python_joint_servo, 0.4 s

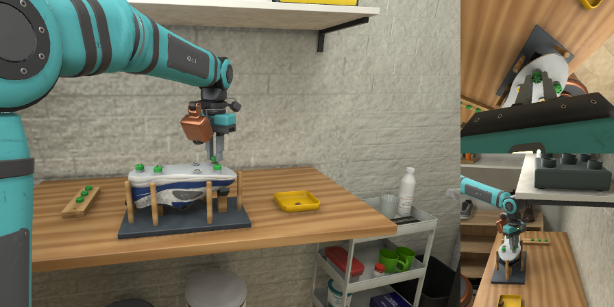R joints 14 5 93 0 82 -168, 689 -159 172, 0 0 -100, -44 -90 0, 20. Camera -71 -269 398, 96 8 -27, 9 -100 1
arm.servo_j([0.247, 0.086, 1.620, -0.001, 1.434, -2.930])
arm.gripper.move(0.020)

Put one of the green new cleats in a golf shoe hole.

arm.servo_j([0.247, 0.087, 1.627, -0.001, 1.426, -2.314])
arm.gripper.move(0.000)
